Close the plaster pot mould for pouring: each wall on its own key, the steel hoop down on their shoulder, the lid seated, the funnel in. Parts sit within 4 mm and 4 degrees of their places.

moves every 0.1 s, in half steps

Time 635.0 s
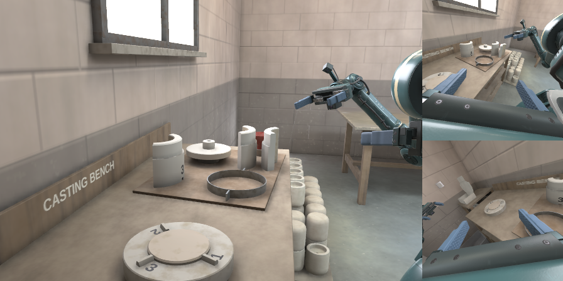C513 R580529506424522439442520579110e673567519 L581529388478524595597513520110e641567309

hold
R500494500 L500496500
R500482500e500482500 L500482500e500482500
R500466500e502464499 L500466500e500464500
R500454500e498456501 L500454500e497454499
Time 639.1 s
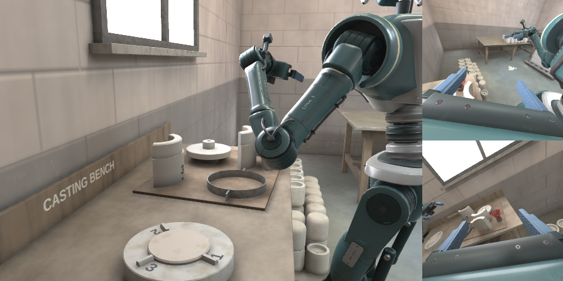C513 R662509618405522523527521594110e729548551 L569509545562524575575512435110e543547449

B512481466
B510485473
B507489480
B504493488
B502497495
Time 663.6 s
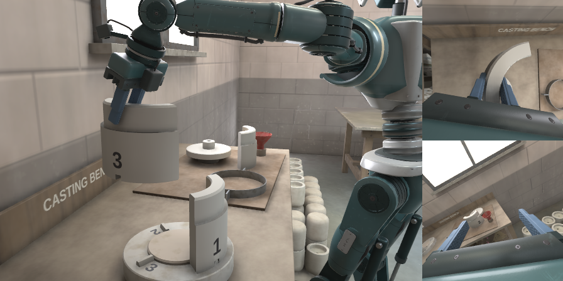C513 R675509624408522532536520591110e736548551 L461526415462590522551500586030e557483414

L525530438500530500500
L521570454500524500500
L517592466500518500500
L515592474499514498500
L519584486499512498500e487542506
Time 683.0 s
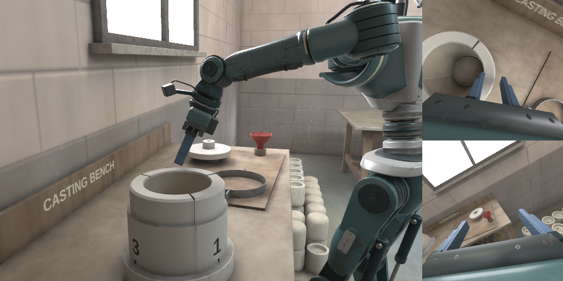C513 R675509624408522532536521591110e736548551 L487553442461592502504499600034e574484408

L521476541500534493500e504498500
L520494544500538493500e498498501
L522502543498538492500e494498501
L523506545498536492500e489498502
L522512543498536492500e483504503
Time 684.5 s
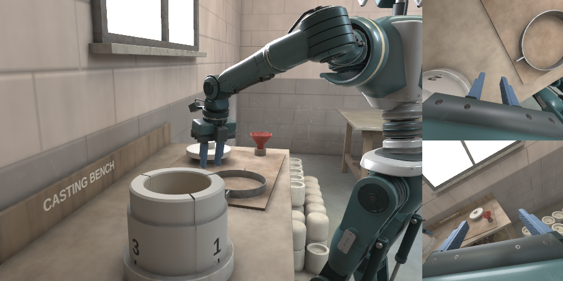C513 R675509624408522532536520591110e736548551 L505569476492599515589500546034e557485414

L522534540493536497500
L521534539492536498500
L521534539492536498500
L521534539492536498500
L521534539492536498500
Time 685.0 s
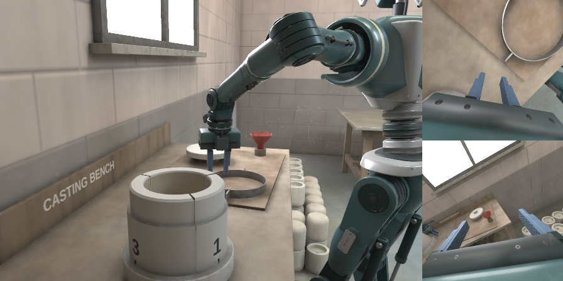C513 R675509624408522532536520591110e736548551 L511578486499600509599500514034e545487422

L521534539493536500500
L520534540493536500500
L519534538491536501500
L518534533491534501500
L516534530494530501500
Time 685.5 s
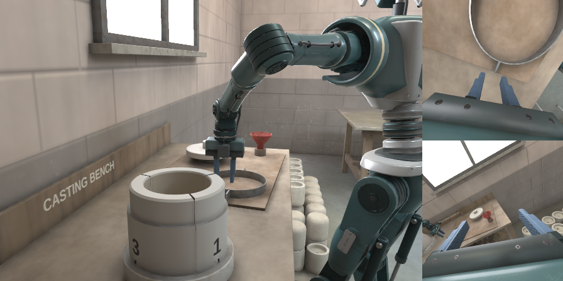C513 R675509624408522532536521591110e736548551 L517587496500600502598500480034e534491432

L512530523496522500500
L508524516498514501500
L504516510498508501500
L502508503
L501504502500502500500
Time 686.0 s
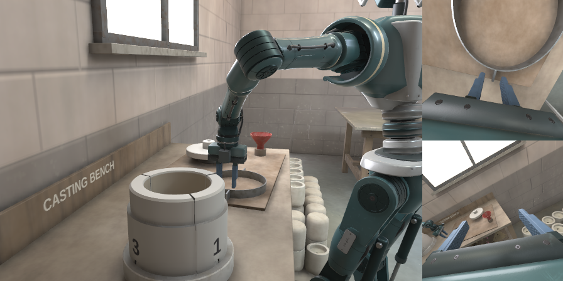C513 R675509624408522532536521591110e736548551 L518592499500600500596500471034e529494438

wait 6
L497500499
hold
L500500500
hold
L502502499
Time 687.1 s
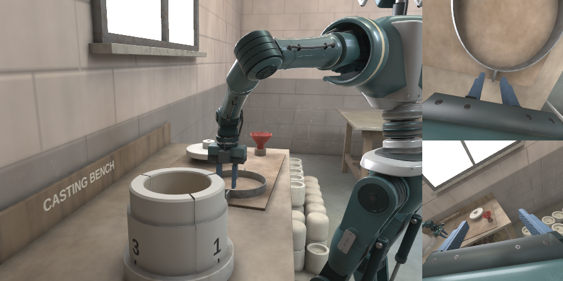C513 R675509624408522532536520591110e736548551 L518592499500600500595500470034e529494438

L503514498
L506526499
L504530500
L504532502
L504528507500502500500
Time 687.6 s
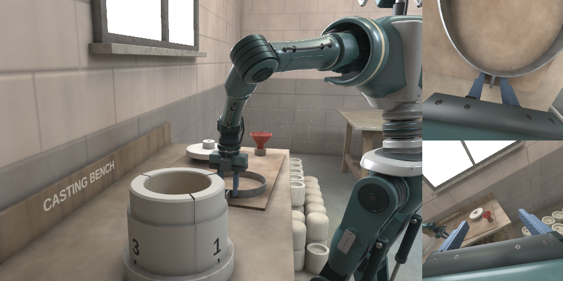C513 R675509624408522532536520591110e736548551 L519599499500600500595500470034e527496441

L502524508
L500518504
L501514502
L500508500
hold
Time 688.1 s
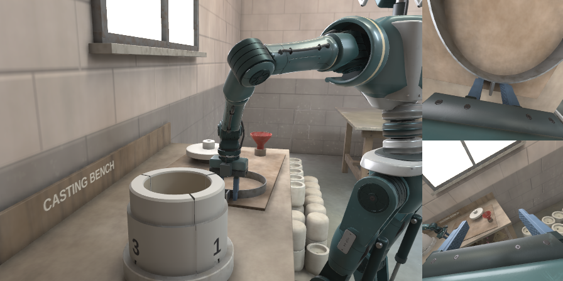C513 R675509624408522532536520591110e736548551 L519603500500600500595500469034e526498444

L500506500500500500466
hold
hold
hold
hold
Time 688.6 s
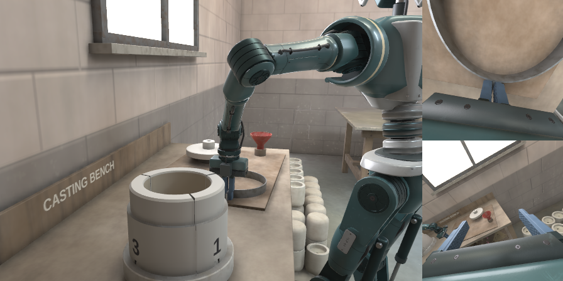C513 R675509624408522532536521591110e736548551 L520603500500600500595500469006e526498444

hold
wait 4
L500492500
L500478500
L498460501
L502448503
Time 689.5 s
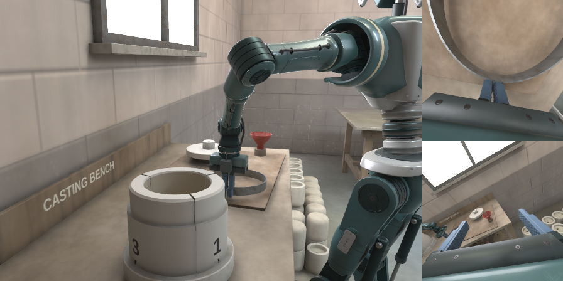C513 R675509624408522532536520591110e736548551 L519599500500600498595500469006e527497442

L501448502
L501458502
L499472503
L501484502
hold
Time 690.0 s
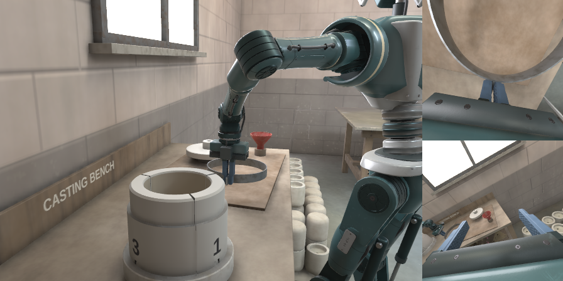C513 R675509624408522532536520591110e736548551 L519590500499600499595500469006e529494438

L501496502
hold
hold
L497486483506496499500
L493470462506490499500
L489456441503486498500e546480441
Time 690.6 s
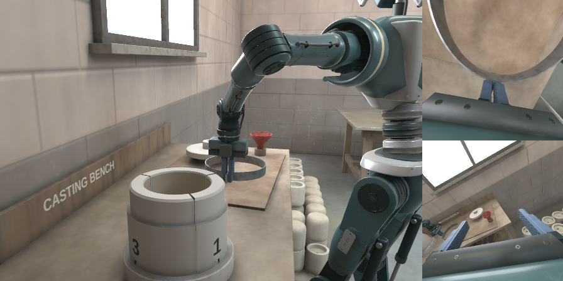C513 R675509624408522532536520591110e736548551 L518585495500600500597500474006e533492433

L488450430502484499500e560482437
L485446422504482500500e572478434
L485442415504480500500e577476439
Re500500500 L485440415502480499500e575478447
L484442416502480499500e571480459
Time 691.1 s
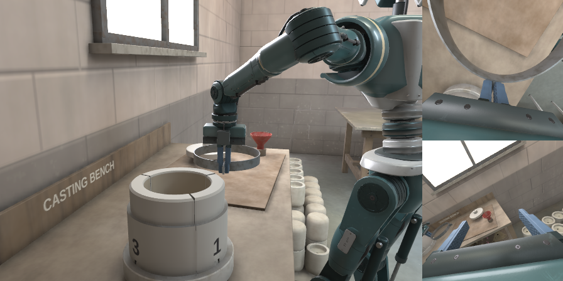C513 R675509624408522532536520591110e736547551 L514571473500600500600500491006e551486417

L485442415502482499500e573484462
L485440418503482501500e568482470
L485442415503480501500e566488474
L487444414503480501500e560490480
L486452412503480501500e552490485
